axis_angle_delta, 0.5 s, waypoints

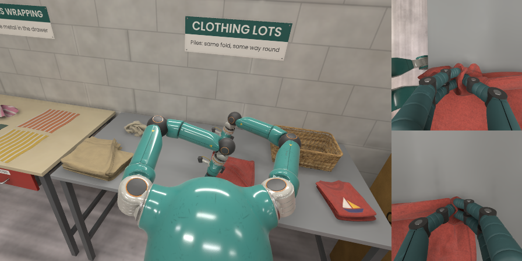R 615 -109 52, 7 30 -95, 95 -31 -3, 0, tips 0 -11 145, 12 2 146, -12 1 146. L 344 -22 69, 7 31 -95, 95 -31 -3, 0, tips 0 15 145, 12 -1 147, -12 -2 146. Base. Camera -430 81 828, 85 -5 -52, -4 -100 4

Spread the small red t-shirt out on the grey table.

right position: -0.6 -1.7 -2.1; rotation: 0.97 -0.25 -0.01 5.7; thumb: 0.0 2.6 -1.4; index: 0.0 -1.8 -1.0; middle: 0.0 -1.9 -1.0
left position: -0.9 -2.3 -2.7; rotation: 0.95 -0.31 0.00 5.1; thumb: 0.0 -2.6 -1.4; index: 0.0 2.1 -1.3; middle: 0.0 1.8 -1.0
base: 0.0 0.0 0.0
